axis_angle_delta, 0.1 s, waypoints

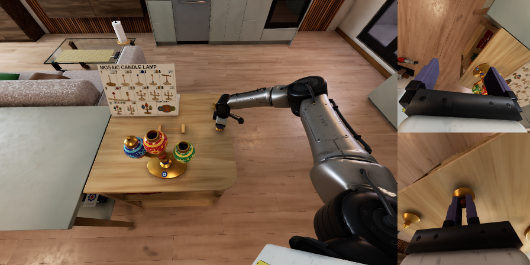R 505 -473 46, 0 0 -100, -57 82 0, 13. L 420 311 445, 0 0 -100, 93 -36 0, 94. Base. Camera 212 -46 752, 40 -36 -84, -66 -75 0

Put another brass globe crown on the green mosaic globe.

right position: -0.6 3.3 6.7; rotation: -0.04 -0.05 1.00 6.7; gripper: 0.0
left position: 0.1 -0.1 0.0; rotation: -0.42 -0.18 -0.89 0.3
base: 0.0 0.0 0.0
